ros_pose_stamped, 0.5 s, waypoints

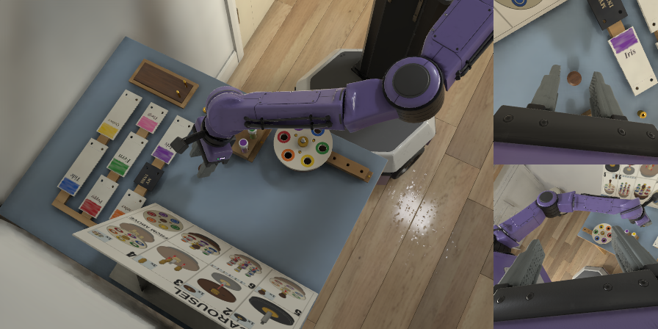R 356 -66 582, 24 75 -61, 83 -49 -27, 94. L 653 23 74, 40 -15 -91, -36 -93 0, 42. Camera 775 455 1137, -17 -31 -93, -75 66 -9
right_pose: {position: {x: 0.3561, y: -0.0658, z: 0.5824}, orientation: {x: -0.807, y: -0.395, z: -0.306, w: 0.316}}
right_gripper: {position: 0.0940}
left_pose: {position: {x: 0.6527, y: 0.0231, z: 0.0738}, orientation: {x: 0.960, y: -0.179, z: 0.213, w: 0.040}}
left_gripper: {position: 0.0424}

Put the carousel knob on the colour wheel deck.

right_pose: {position: {x: 0.3560, y: -0.0660, z: 0.5825}, orientation: {x: -0.807, y: -0.395, z: -0.306, w: 0.316}}
left_pose: {position: {x: 0.6528, y: 0.0229, z: 0.0370}, orientation: {x: 0.960, y: -0.179, z: 0.214, w: 0.040}}
